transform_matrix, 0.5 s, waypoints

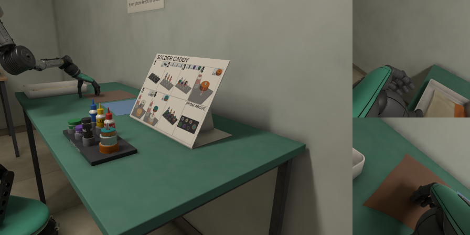R 472 -353 18, 6 0 -100, 76 -65 5, 75, tips 15 2 125, 21 92 126, 4 92 125, -12 93 122, -28 94 107. L 485 144 213, 16 -81 -57, -99 -14 -8, 40, tips 15 -20 124, 21 -74 125, 4 -75 125, -12 -75 122, -28 -76 109. Base. Camera -794 -1180 334, 93 22 -30, 24 -97 0
right matrix: 0.644 0.762 0.064 0.472 0.764 -0.645 -0.003 -0.353 0.039 0.051 -0.998 0.018; gripper: 0.075; thumb: 0.015 0.002 0.125; index: 0.021 0.092 0.126; middle: 0.004 0.092 0.125; ring: -0.012 0.093 0.122; little: -0.028 0.094 0.107
left matrix: 0.018 -0.987 0.163 0.485 -0.573 -0.143 -0.807 0.144 0.820 -0.079 -0.567 0.213; gripper: 0.040; thumb: 0.015 -0.020 0.124; index: 0.021 -0.074 0.125; middle: 0.004 -0.075 0.125; ring: -0.012 -0.075 0.122; little: -0.028 -0.076 0.109
base: 0.000 0.000 0.000

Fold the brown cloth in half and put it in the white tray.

right matrix: 0.644 0.762 0.064 0.473 0.764 -0.645 -0.003 -0.354 0.039 0.051 -0.998 0.012; index: 0.021 0.091 0.125; little: -0.027 0.094 0.108
left matrix: 0.018 -0.987 0.162 0.485 -0.572 -0.143 -0.807 0.144 0.820 -0.078 -0.567 0.212; thumb: 0.015 -0.019 0.124; little: -0.028 -0.077 0.109
